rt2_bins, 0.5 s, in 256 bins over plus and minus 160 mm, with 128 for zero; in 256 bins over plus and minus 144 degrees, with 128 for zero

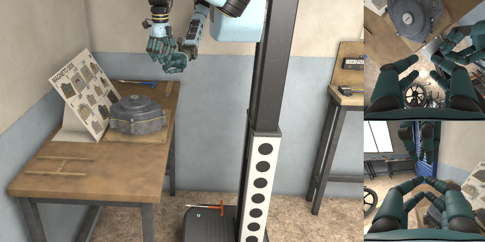R 278 -60 1106, 32 95 -1, 95 -32 0, 0, tips 19 -8 131, 19 8 131, -19 8 130, -19 -7 131. L 300 -1 1161, -1 -1 -100, -62 -79 1, 22, tips 18 20 131, 19 -19 131, -19 -19 131, -19 19 131. Base. Camera 155 1162 1520, 5 -88 -47, -100 -6 0

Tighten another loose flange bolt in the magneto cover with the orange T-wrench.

0 117 61 130 128 128 128 169 128 119 128 128 138 128 128 137 128 128 118 128 128 128 128 128 128 128 203 128 128 128 128 128 128 128 128 128 128 128 128 128 128 128
